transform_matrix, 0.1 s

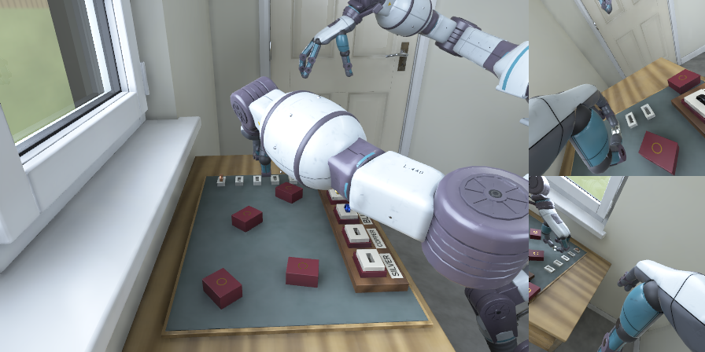R 589 -513 264, 0 0 -100, 100 0 0, 119, tips 21 -14 152, 30 130 154, 6 130 155. L 809 -198 67, -2 -6 -100, -5 100 -6, 7, tips 24 -37 133, 27 -74 136, 9 -55 80. Base. Camera 843 619 452, -4 -90 -44, -100 5 -1
right matrix: 0.000 1.000 0.001 0.589 1.000 0.000 0.001 -0.513 0.001 0.001 -1.000 0.264; gripper: 0.119; thumb: 0.021 -0.014 0.152; index: 0.030 0.130 0.154; middle: 0.006 0.130 0.155
left matrix: -0.998 -0.055 -0.021 0.809 -0.053 0.997 -0.059 -0.198 0.024 -0.058 -0.998 0.067; gripper: 0.007; thumb: 0.024 -0.037 0.133; index: 0.027 -0.074 0.136; middle: 0.009 -0.055 0.080
base: 0.000 0.000 0.000

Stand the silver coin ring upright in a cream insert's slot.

right matrix: 0.000 1.000 0.000 0.589 1.000 0.000 0.000 -0.512 0.000 0.000 -1.000 0.265
left matrix: -0.997 -0.053 -0.065 0.784 -0.049 0.997 -0.056 -0.149 0.067 -0.053 -0.996 0.075; gripper: 0.000; thumb: 0.025 -0.048 0.129; index: 0.029 -0.063 0.131; middle: 0.009 -0.055 0.079
